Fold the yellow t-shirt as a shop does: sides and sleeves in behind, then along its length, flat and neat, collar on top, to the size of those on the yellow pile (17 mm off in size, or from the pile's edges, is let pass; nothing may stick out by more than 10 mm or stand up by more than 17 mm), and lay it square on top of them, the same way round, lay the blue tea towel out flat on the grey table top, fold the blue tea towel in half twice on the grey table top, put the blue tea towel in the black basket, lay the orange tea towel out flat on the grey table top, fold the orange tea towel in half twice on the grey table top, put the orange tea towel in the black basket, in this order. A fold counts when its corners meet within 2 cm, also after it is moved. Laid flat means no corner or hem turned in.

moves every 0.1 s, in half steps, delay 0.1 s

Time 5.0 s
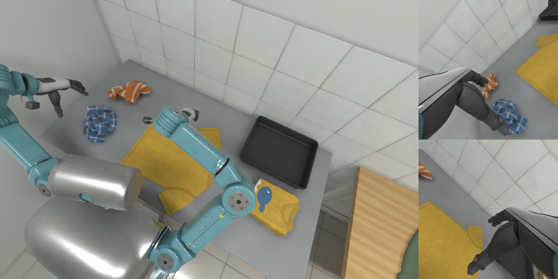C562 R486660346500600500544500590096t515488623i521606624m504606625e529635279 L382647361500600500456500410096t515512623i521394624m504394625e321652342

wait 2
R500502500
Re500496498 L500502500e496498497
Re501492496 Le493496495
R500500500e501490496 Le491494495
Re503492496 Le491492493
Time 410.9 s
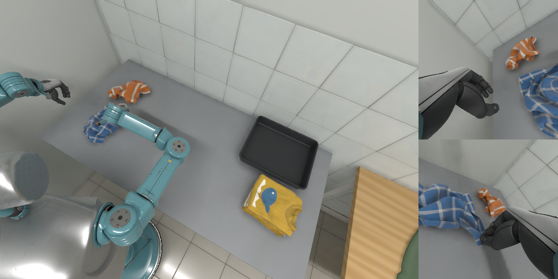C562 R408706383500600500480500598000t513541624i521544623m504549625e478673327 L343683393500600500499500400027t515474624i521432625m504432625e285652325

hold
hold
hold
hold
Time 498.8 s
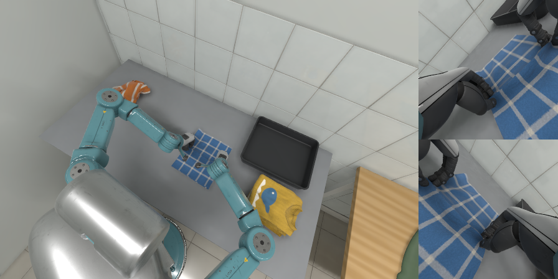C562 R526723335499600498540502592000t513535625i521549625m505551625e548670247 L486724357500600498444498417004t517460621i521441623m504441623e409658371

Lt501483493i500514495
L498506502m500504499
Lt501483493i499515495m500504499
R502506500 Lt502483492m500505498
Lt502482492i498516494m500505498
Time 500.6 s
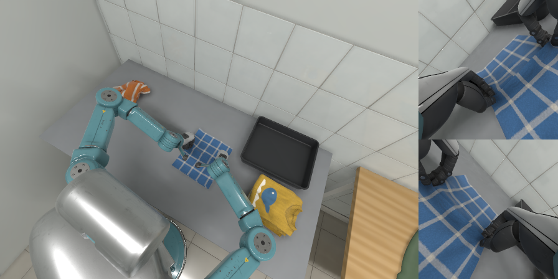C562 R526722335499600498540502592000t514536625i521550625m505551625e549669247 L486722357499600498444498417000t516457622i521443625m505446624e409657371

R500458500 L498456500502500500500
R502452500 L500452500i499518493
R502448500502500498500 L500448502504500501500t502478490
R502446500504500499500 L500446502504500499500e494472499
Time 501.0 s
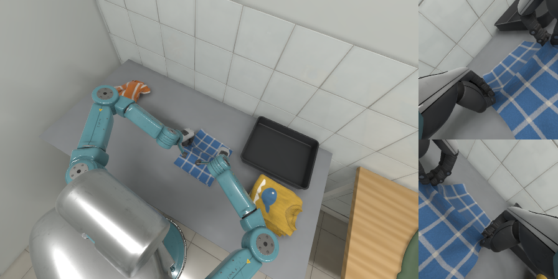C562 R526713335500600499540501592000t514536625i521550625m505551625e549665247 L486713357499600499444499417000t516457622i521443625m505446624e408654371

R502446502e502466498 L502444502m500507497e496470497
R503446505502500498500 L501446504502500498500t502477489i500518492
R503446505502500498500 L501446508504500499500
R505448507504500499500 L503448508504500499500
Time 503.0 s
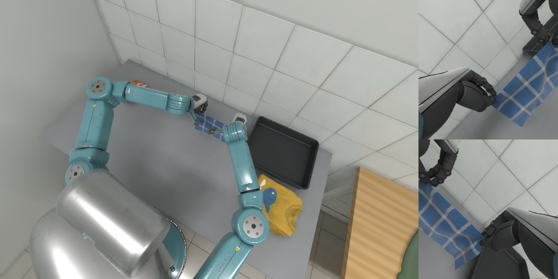C562 R541680362508599515540483590000t514537625i522550626m505551625e537648261 L500680384508599515445517418000t517457622i525445625m504447624e411642370

R520502531 L516502531
R517502525502502498500 L513502524
R512502516 L508502517502500498500
R507502507502500498500 L502502510
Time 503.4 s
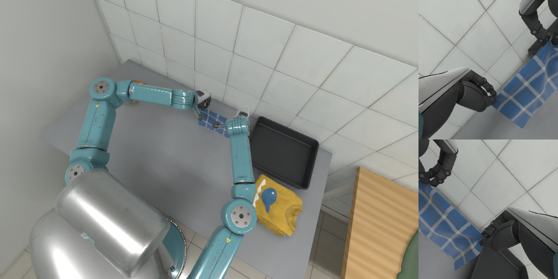C562 R544680369509598517540481590000t514537625i522550626m505551625e529648266 L504680391509598517446519418000t517457622i525445625m504447624e413643370

hold
R504500501 L500502502
hold
hold
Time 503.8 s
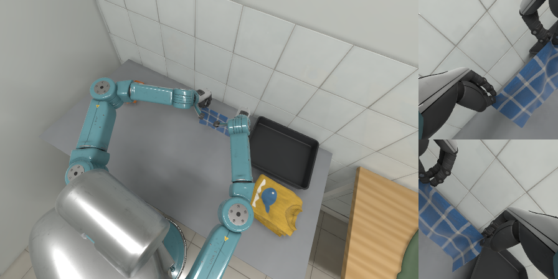C562 R545680370510598518540480590000t514537625i522550626m505551625e528648267 L505680392510598518446520419000t517457622i525445625m504447624e413643370

hold
hold
hold
hold
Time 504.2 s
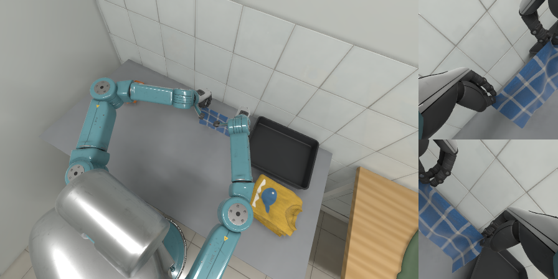C562 R545680370510598518539480590000t514537625i522550626m505551625e527648267 L505680392510598518446520418000t517457622i525445625m504447624e413643370

hold
hold
hold
hold
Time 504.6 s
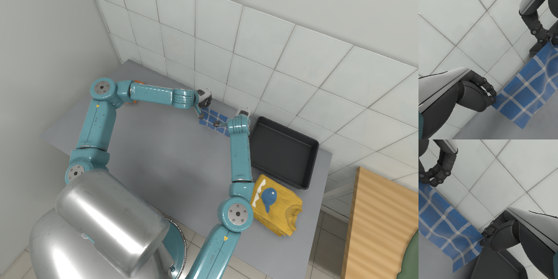C562 R545680370510598518539480590000t514537625i522550626m505551625e527648267 L505680392510598518446520419000t517457622i525445625m504447624e413643370

hold
hold
hold
hold
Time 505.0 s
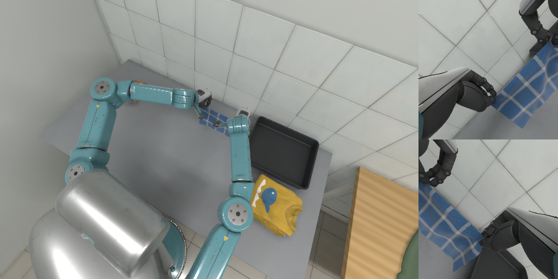C562 R545680370510598518539480590000t514537625i522550626m505551625e527648267 L505680392510598518446520419000t517457622i525445625m504447624e413643370

hold
hold
hold
hold
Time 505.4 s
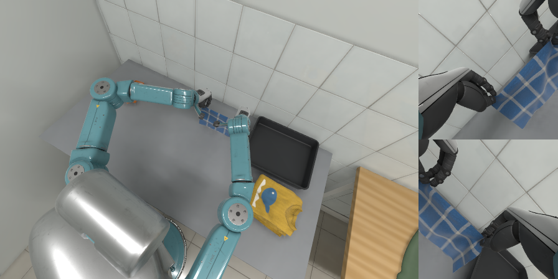C562 R545680370510598518539480590000t514537625i522550626m505551625e527648267 L505680392510598518446520418000t517457622i525445625m504447624e413643370

hold
R502504498 L500504502
R502508498 L500508502
R502514498 L500514500
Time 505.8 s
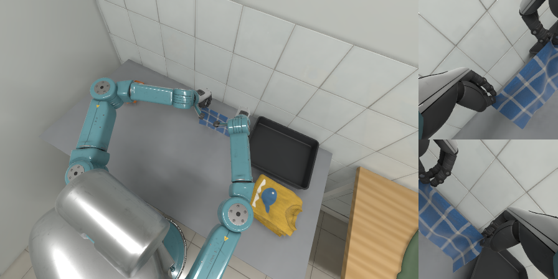C562 R545680370510598518539480590000t514537625i522550626m505551625e528648267 L505680392510598518446520418000t517457622i525445625m504447624e413643370

R502518498 L500520498
R500526498 L500528498
R500532498 L501534496502502500500
R497536493502500500500 L497536493
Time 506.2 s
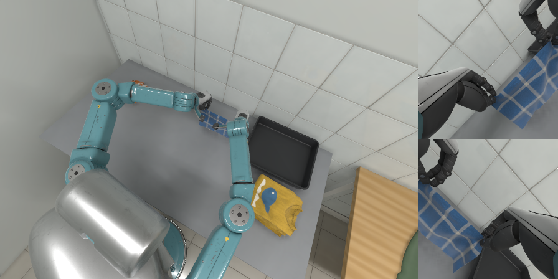C562 R545683370510598518540480590000t514537625i522550626m505551625e529650267 L505683392510598518446520419000t517457622i525445625m504447624e413645370

R496534489 L494536489
R491534480502500498500 L491536480502500498500e494510501
R487532476 L487532476e492508501
R484532471502500500500 L486530474502500498500e492508501
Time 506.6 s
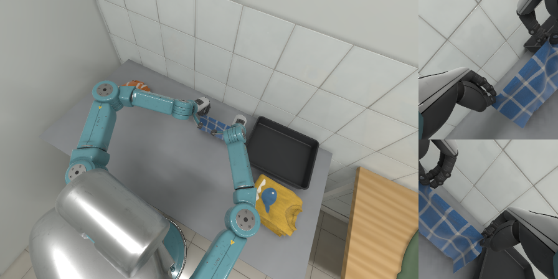C562 R543692367511597519540478589000t514537625i522550626m505551625e534654264 L504692389510598520445522419000t517457622i525445625m504447624e412648370

R484530473502500500500e530508474 L484530473
R486530474502500498500 L484530473502500498500
R486528474 L486528474
R486528474502500500500 L486528474502500498500
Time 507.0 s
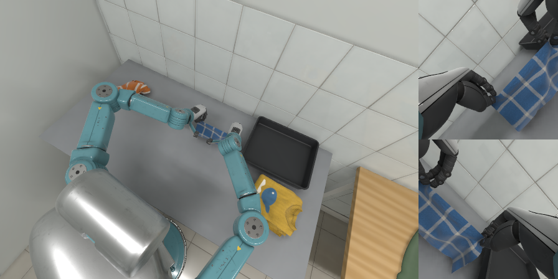C562 R540697362512597521539476589000t514537625i522550626m505551625e541656258 L501697384511597521445524420000t517456622i525445625m504447624e410650371

R486528472502500500500 L486528474
R486526472502500498500 L484528473502500500500
R484528473 L484528473504500501500
R484528473502500498500 L486528474504500499500
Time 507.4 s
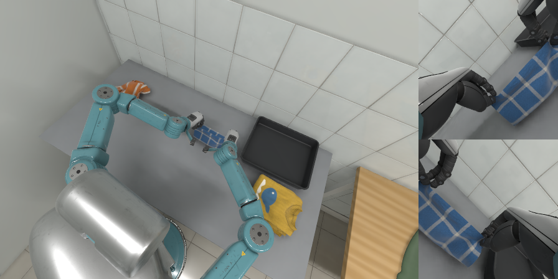C562 R537704355513596523539474588000t514537625i522550626m505551625e545660253 L497704377512597523446526420000t517456622i525445625m504447624e409653371

R486528474 L486528474
R486528474502498498500 L486528474502500498500
R486528474 L484528473
R486528474502500500500 L484530473e502508500
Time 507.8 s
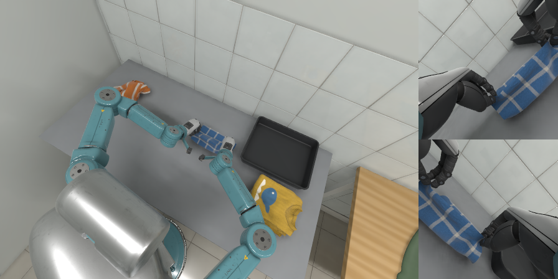C562 R534709350514596525539472588000t514537625i522550626m505551625e548664249 L495709372513596525446528421000t517456622i525445625m504447624e409656371

R486528474 L486530474502500500500
R486530474e508512485 L486528474
R486530472 L486528474
R488526474 L485528476
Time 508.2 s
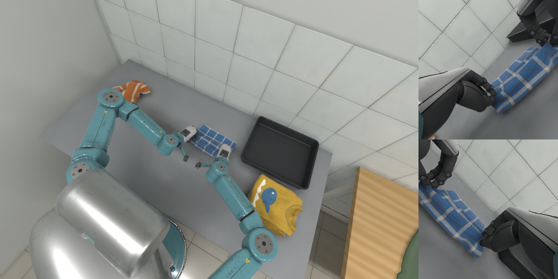C562 R531715345514596526539471588000t514537625i522550626m505551625e550668246 L492715367514596526446529421000t517456622i525445625m504447624e410659371

R487524478500500500500 L487524478
R490520482 L490520482
R494514487 L492514487
R495510491 L495510491
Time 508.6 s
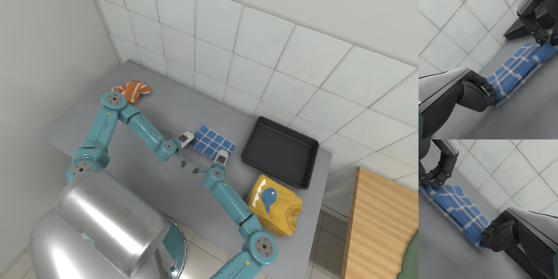C562 R528720340514596526539471587000t514537625i522550626m505551625e551671244 L489721362514596526446529421000t517456622i525445625m504447624e411662371

R497506495 L497508495
hold
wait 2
R502498500 L500498502
R502494502 L502492502
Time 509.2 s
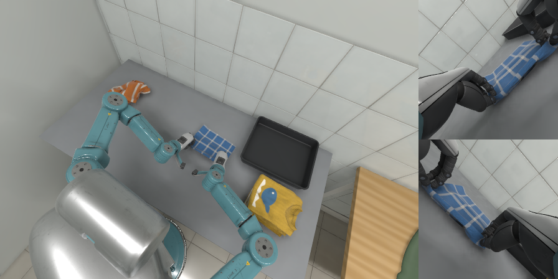C562 R528722339514596526539471587000t514537625i522550626m505551625e551672243 L488722361513596526446529421000t517456622i525445625m504447624e411663371

R503486505500500498500 L503484505500500498500
R505478509 L505478509
R506468513 L506468513
R508460515502500500500e501472506 L508458515e494474501
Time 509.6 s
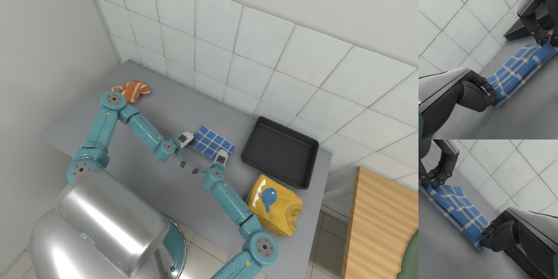C562 R528719340515595526538470587000t514537625i522550626m505551625e551671244 L489719362514595526446530421000t517456622i525445625m504447624e411662371

R510454518502500498500e501468508 L512452518502500498500e494472501
R511452520502500498500e499470508 L513452520e494476501
R513450522504500499500e497474508 L513452522503500496500e494478499
R513450524505500497500e497474508 L513450524505500497500
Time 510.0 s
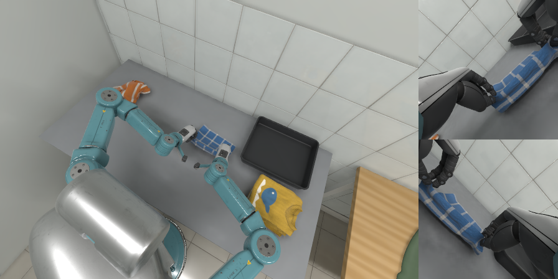C562 R530710344515595527538469587000t514537625i522550626m505551625e551665245 L491709365515595527446531421000t517456622i525445625m504447624e409657371

R513450524505500497500e497474510 L513450524505500497500
R514450526504500499500 L512452526504500499500
R516454527504500499500 L514454526504500499500
R516458527505500497500 L516456529507500497500
